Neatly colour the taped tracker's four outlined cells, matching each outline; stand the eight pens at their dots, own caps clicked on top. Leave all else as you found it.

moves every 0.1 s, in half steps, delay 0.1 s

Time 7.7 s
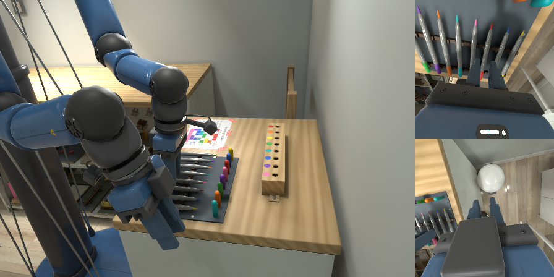C529 R479592339533594493478500402024e395552387 L470605399488599502478500402022e432541463

hold
hold
hold
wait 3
L500512502
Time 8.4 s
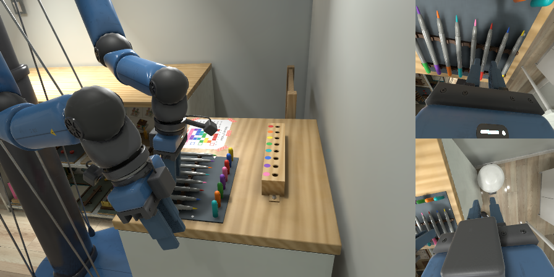C529 R479592339533594493478500402024e395552387 L470605399488599502478500403022e432541463

L500526502502500502500
L500536500
L500540500
L500530500
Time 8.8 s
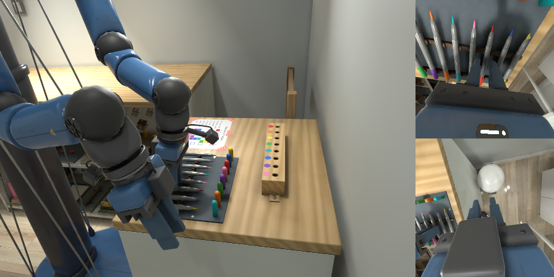C529 R479592339533594493478500402024e395552387 L470612399488599503478501403022e433540462

L500516500
L500506500
hold
hold
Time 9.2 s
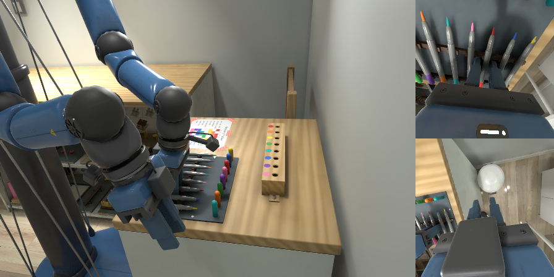C529 R479592339533594493478500402024e395552387 L470615399488599503478500403022e433539461

L500500500500498500478
hold
hold
hold
hold
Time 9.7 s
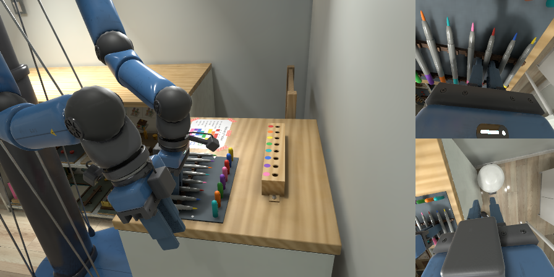C529 R479592339533594493478500402024e395552387 L470615399488599503479500402011e433539461

hold
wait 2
L500492502
L498482500
L498466498497490505500
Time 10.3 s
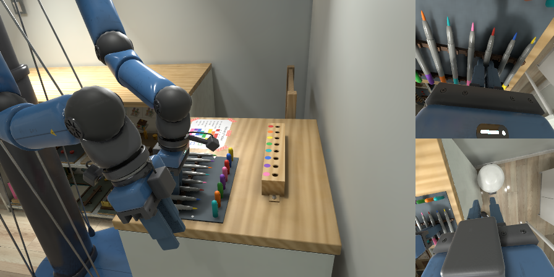C529 R479592339533594493478500402024e395552387 L470615399488599503479500402010e433539461

L498450498494480512500
L498446500491474516500
L497452507490470519500
L501466514490470521500
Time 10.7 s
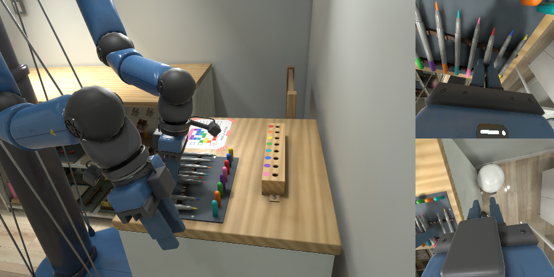C529 R479592339533594493478500402024e395552387 L470605399481598497492495400010e433541464

L505476523492470520500
L509486533492468518500
L514494542490468519500
L515498550490470519500
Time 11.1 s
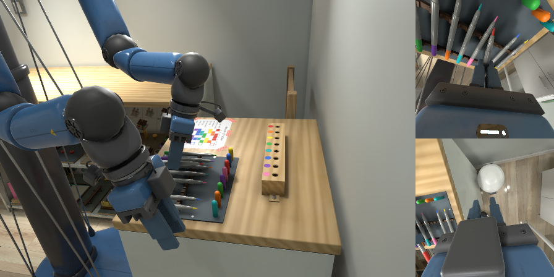C529 R479592339533594493478500402024e395552387 L471599404469594484517489402010e434543471

L518498553490470519500
L519498555492468518500
L519498555492470518500
L520496553490470519500
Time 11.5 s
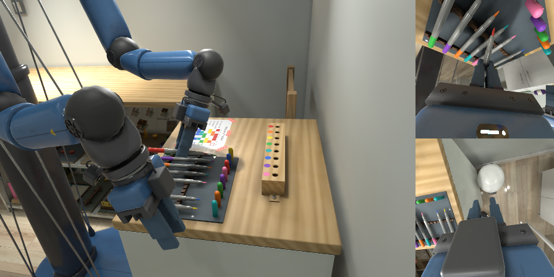C529 R479592339533594493478500402024e395552387 L475599415462587468542486410010e433547481

L520496553490468519500
L521498555492468518500
L521498555492470518500
L520498553490470519500
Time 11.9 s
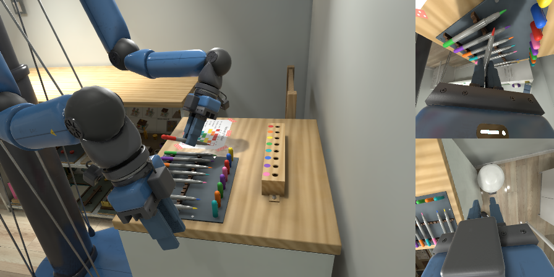C529 R479592339533594493478500402024e395552387 L479598426459579454561487422010e431549489

L519500549490470519500
L518508543492470518500
L516514535492470518500
L512518526493472516500
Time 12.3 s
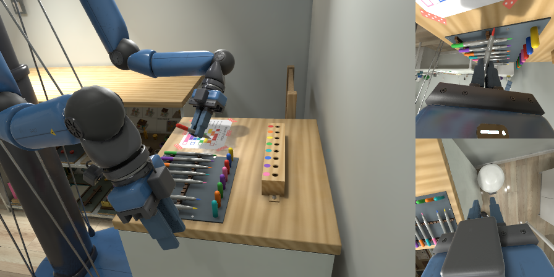C529 R479592339533594493478500402024e395552387 L483598437461569439579492440010e429550495

L510520518494476512500
L507518511494482510500
L501512506495488507500
L500506502499494504500
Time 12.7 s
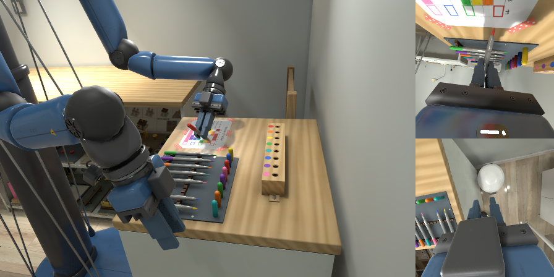C529 R479592339533594493478500402024e395552387 L486603443467561428591499458010e428551498

L500504500500498502500
hold
hold
hold
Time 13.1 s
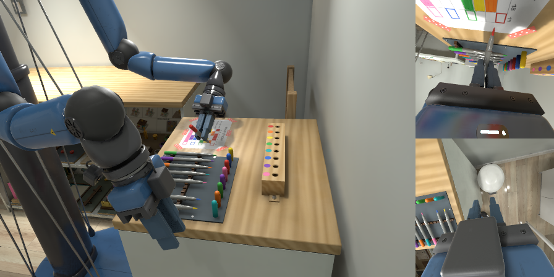C529 R479592339533594493478500402024e395552387 L486604443468560426592501461010e428551498

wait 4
L502506500
L502512500
L502510502
L502506502
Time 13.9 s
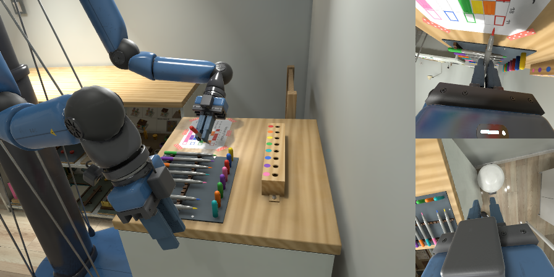C529 R479592339533594493478500402024e395552387 L487605443468560426592501461010e429551498

L510502498
L518502496
hold
hold
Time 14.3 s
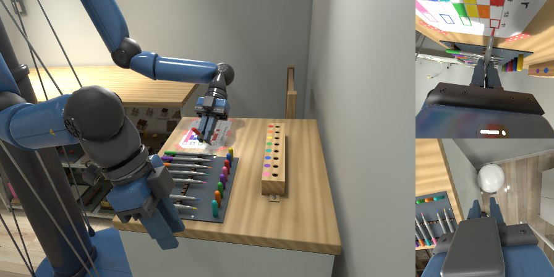C529 R479592339533594493478500402024e395552387 L489606443468560426592501461010e431550497

L490500502
L480500504
L485500505
L497500503
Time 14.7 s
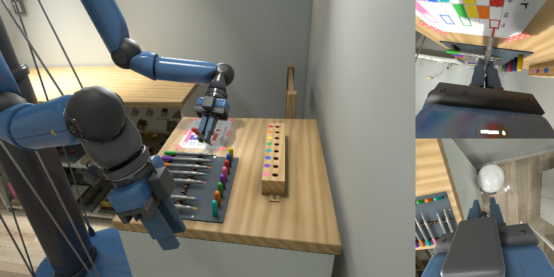C529 R479593339533594493478500402024e395552387 L488606443469560426592500461010e429550498

L510500498
L518500496
L516500496
L504500499
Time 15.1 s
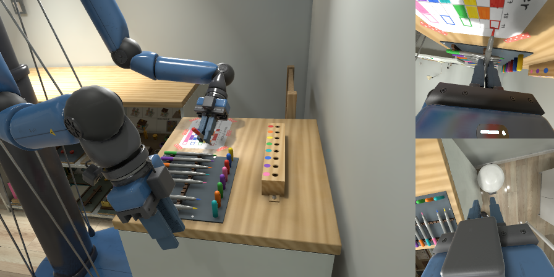C529 R479592339533594493478500402024e395552387 L488606443468560426592501461010e431550497

L488500503
L480500504
L484500504
L497500503
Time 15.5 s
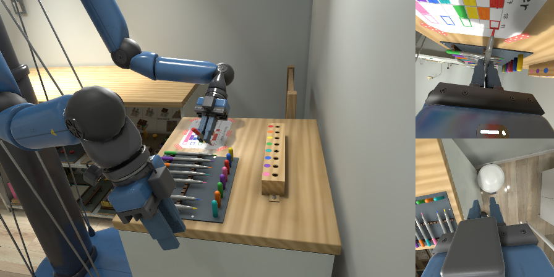C529 R479592339533594493478500402024e395552387 L487606443469560426592500461010e429550498

L510500500
L520500496
L516500496
L504500499
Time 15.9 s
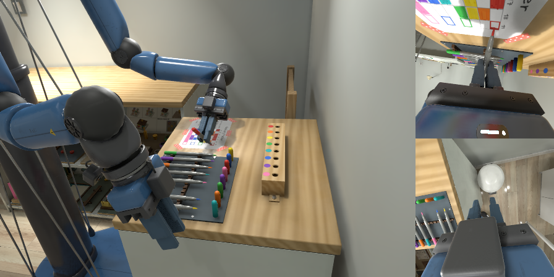C529 R479592339533594493478500402024e395552387 L489606443468560426592501461010e431550498

L489500505
L480500504
L484500504
L497500503
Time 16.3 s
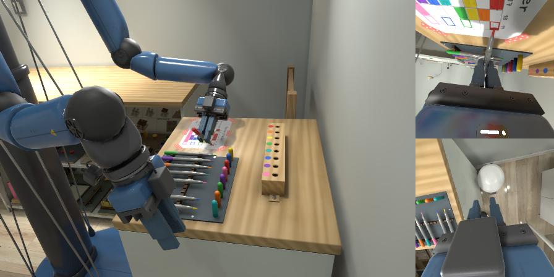C529 R479592339533594493478500402024e395552387 L488606444469560426592500461010e429550498

L510500500
L520500496
L516500496
L504500501
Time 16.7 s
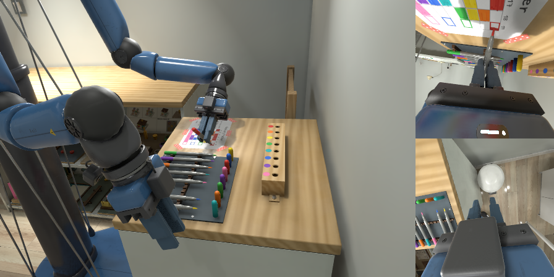C529 R479592339533594493478500402024e395552387 L488606444468560426592501461010e431550498

L489500505
L480500504
L484500504
L497500503
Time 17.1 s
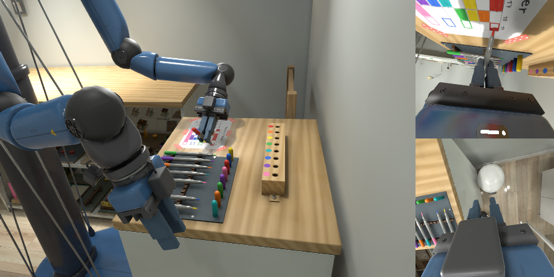C529 R479592339533594493478500402024e395552387 L488606444469560426592500461010e429550498

L510500500
L520500496
L516500496
L504500501
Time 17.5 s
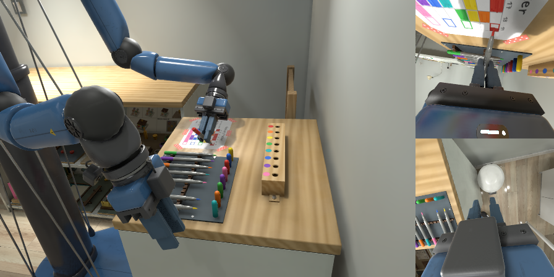C529 R479592339533594493478500402024e395552387 L489606444468560426592501461010e431550498

L489502505
L481500506
L484500504
L496500501
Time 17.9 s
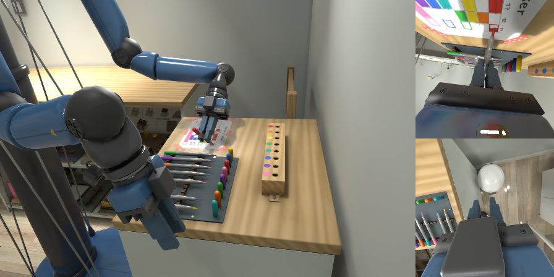C529 R479592339533594493478500402024e395552387 L488606444469560426592500461010e430550498

L510500498
L518500498
L514500499
hold
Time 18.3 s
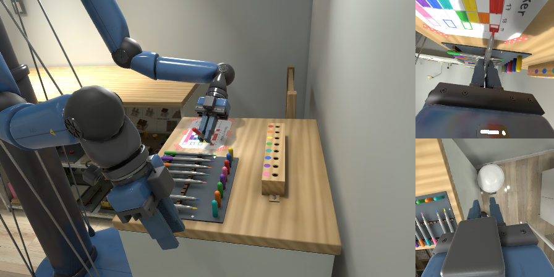C529 R479592339533594493478500402024e395552387 L489606444468560426592501461010e431550498

L490500502
L480500504
L485500505
L497500503
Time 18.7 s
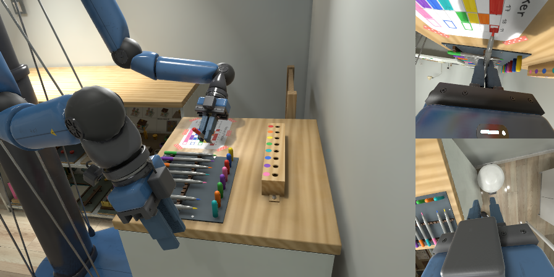C529 R479592339533594493478500402024e395552387 L488606445469560426592500461010e430550498

L510500498
L520500496
L516500496
L504502501
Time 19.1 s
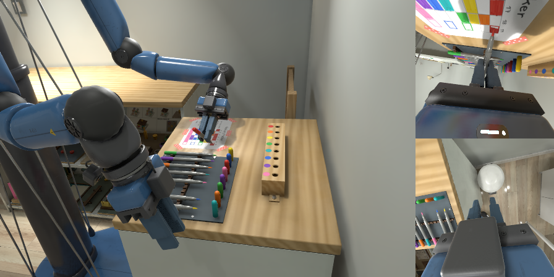C529 R479592339533594493478500402024e395552387 L488606445468560426592501461010e431550498

L491502504
L481502506
L482500504
L494500501
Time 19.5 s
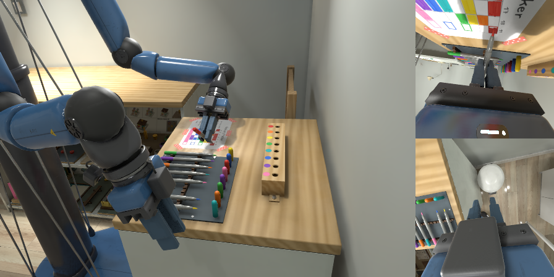C529 R479592339533594493478500402024e395552387 L488606445469560426592500461010e430550498

L508500498
L518500496
L514500497
hold
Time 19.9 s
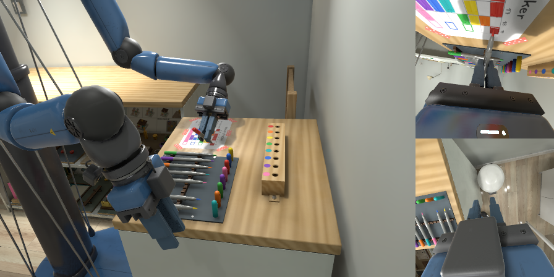C529 R479592339533594493478500402024e395552387 L489606445468560426592501461010e431550498

L498492498
L495486495
L492486494
L490490494
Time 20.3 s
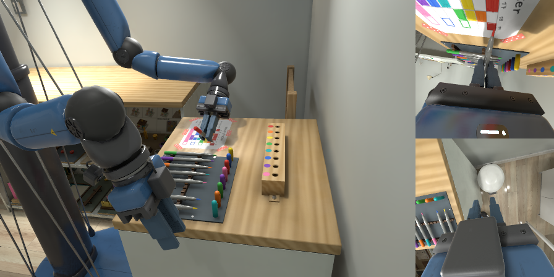C529 R479592339533594493478500402024e395552387 L489605444468560426592500461010e431550498

L495494495
hold
hold
hold
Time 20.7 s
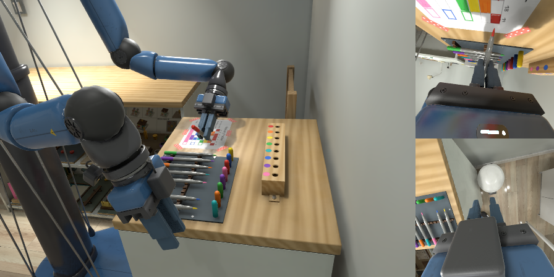C529 R479592339533594493478500402024e395552387 L488604443468560426592501461010e430550498

hold
L498492500
L500480500503500495500
L500464502509504486500
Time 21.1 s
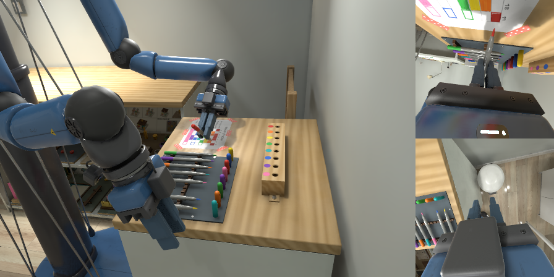C529 R479592339533594493478500402024e395552387 L488603443468560426592500461010e429550498

L503450503516506478500
L508444506519508473500
L510446508520508471500
L517454511522508470500
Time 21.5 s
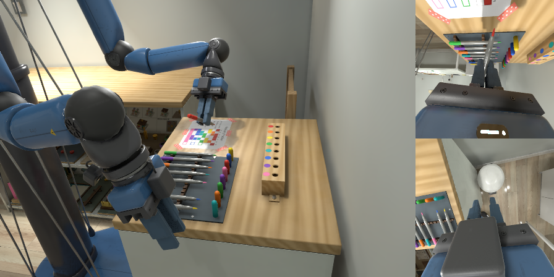C529 R479592339533594493478500402024e395552387 L490591445478574436589489456010e425551498

L523462513522508470500
L526474515522510470500
L528486516522508470500
L530496516520508471500
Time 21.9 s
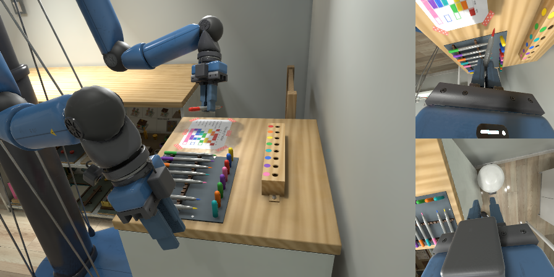C529 R479592339533594493478500402024e395552387 L494584448492587451582478447010e424552497

L530500516520508471500
L528500516522508470500
L528502516522508470500
L528502514522508470500
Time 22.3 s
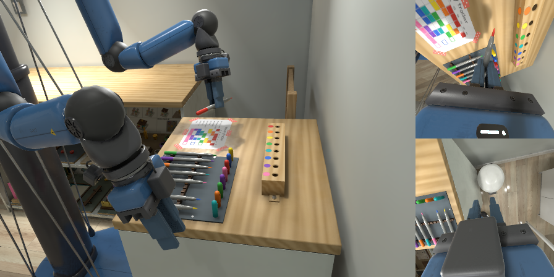C529 R479592339533594493478500402024e395552387 L501584451510593466572469438010e423552496

L528500516522508470500
L530498516522508468500
L530498516522508468500
L528498516522508470500
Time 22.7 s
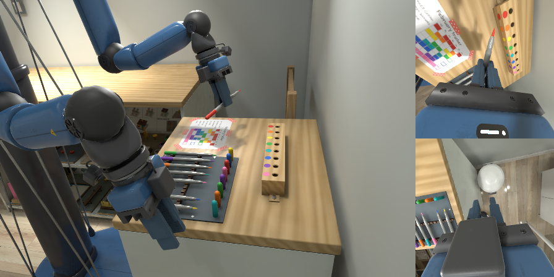C529 R479592339533594493478500402024e395552387 L508584455530593480561465428010e420552495

L528498516520508471500
L530496514520508469500
L530496514522508468500
L528496514522508470500
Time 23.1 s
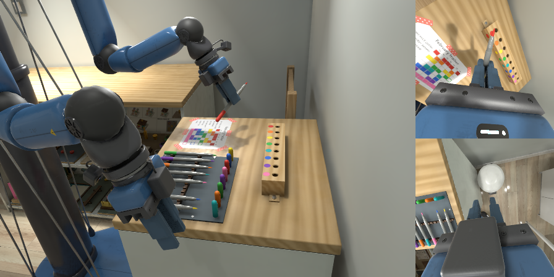C529 R479592339533594493478500402024e395552387 L514584458550586493548465419010e416553496

L528496514522508470500
L530496514522508470500
L534494513522508470500
L539492508520508469500
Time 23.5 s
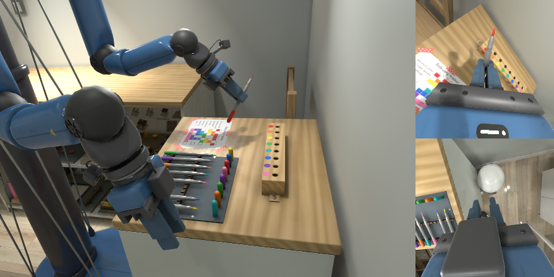C529 R479592339533594493478500402024e395552387 L521583461568573503535471411010e412553497

L544494502520508469500
L549494497522508470500
L554492494522508470500
L556492492522508468500
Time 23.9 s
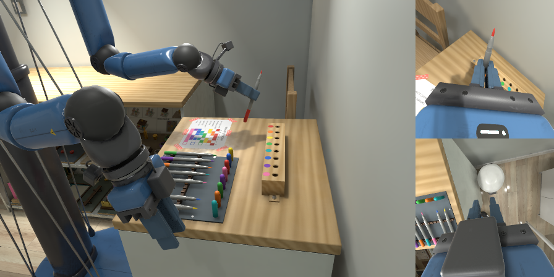C529 R479592339533594493478500402024e395552387 L532581461583555509523479405010e413553497

L553492490522508468500
L547494491520508471500
L541500493519508473500
L531508493517506476500
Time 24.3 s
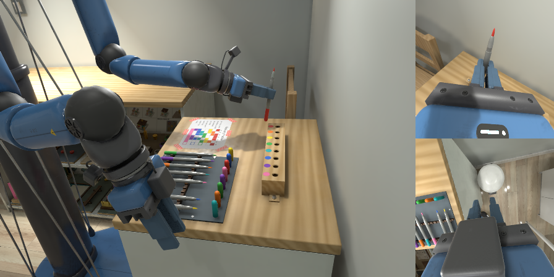C529 R479592339533594493478500402024e395552387 L543580459594533510514491401010e418552494

L523512495514506480500
L514514497511504485500
L508512498508502490500
L504508499503502495500
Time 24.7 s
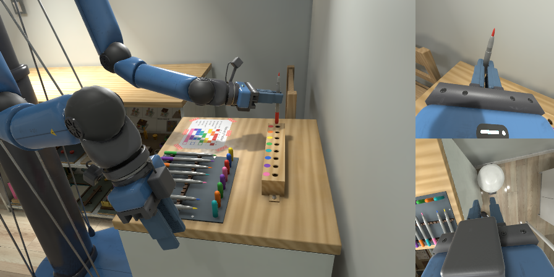C529 R479592339533594493478500402024e395552387 L548583458598519509510499400010e423551491

L500504500
hold
hold
hold
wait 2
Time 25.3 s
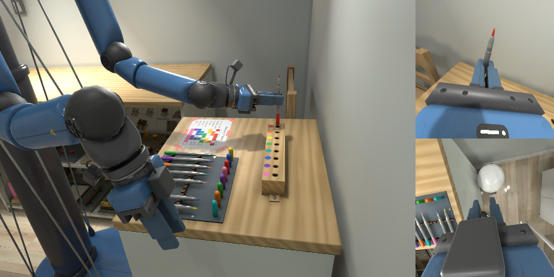C529 R479592339533594493478500402024e395552387 L548584458598517509509500400010e423551491

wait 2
L500502502502500500500
L501506504
L500512502
L498516500
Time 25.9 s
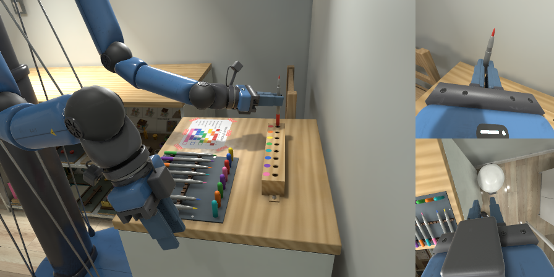C529 R479592339533594493478500402024e395552387 L548585459598517509509501400010e424551491

L500512500
L500506500
L500502500
hold
